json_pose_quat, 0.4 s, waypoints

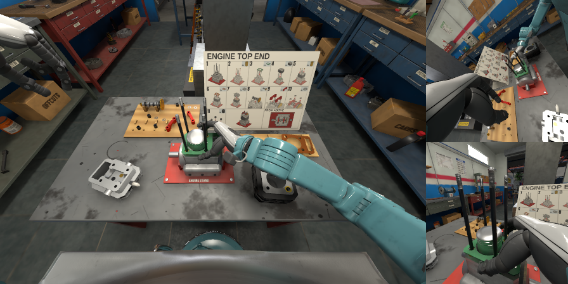R 428 35 131, 4 72 -69, 98 9 15, 87, tips 19 4 125, 22 114 120, 4 99 125. L 431 315 328, 0 0 -100, -50 87 0, 11, tips 15 -28 125, 15 -65 126, 6 -43 74. Base. Head 0 55. Camera 181 0 495, 57 0 -82, 0 -100 0
{"right": {"position": [0.428, 0.035, 0.131], "rotation": [0.239, -0.598, -0.699, -0.311], "gripper": 0.087, "thumb": [0.019, 0.004, 0.125], "index": [0.022, 0.114, 0.120], "middle": [0.004, 0.099, 0.125]}, "left": {"position": [0.431, 0.315, 0.328], "rotation": [0.001, 0.260, -0.966, 0.002], "gripper": 0.011, "thumb": [0.015, -0.028, 0.125], "index": [0.015, -0.065, 0.126], "middle": [0.006, -0.043, 0.074]}, "base": [0.000, 0.000, 0.000], "head": [0.001, 0.959]}

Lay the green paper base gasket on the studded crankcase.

{"right": {"position": [0.430, 0.035, 0.132], "rotation": [0.241, -0.600, -0.698, -0.308], "gripper": 0.072, "thumb": [0.017, 0.010, 0.126], "index": [0.022, 0.116, 0.119], "middle": [0.004, 0.095, 0.125]}, "left": {"thumb": [0.015, -0.029, 0.125]}, "head": [-0.001, 0.960]}
